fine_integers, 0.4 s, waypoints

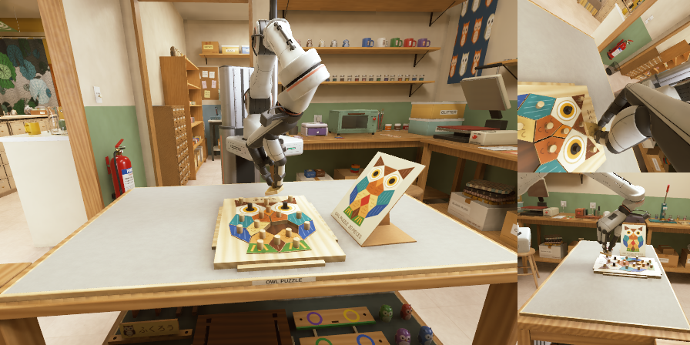R 561 -228 915, -3 25 -97, -96 -26 -3, 2, tips 21 47 177, 23 77 179, 9 63 92, -14 60 82, -31 58 75. Base. Camera 1107 -564 1119, -85 45 -27, 48 88 -1
56144,-22838,91455,-23491,17840,2679,152,2127,4749,17665,2293,7713,17907,880,6349,9184,-1439,5961,8201,-3055,5811,7455,0,0,0

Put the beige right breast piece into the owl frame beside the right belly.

62376,-25156,91371,-27620,10964,3357,0,2226,5515,17477,2379,7012,17653,877,6311,9196,-1467,6001,8182,-2970,5781,7524,-11,-1,1
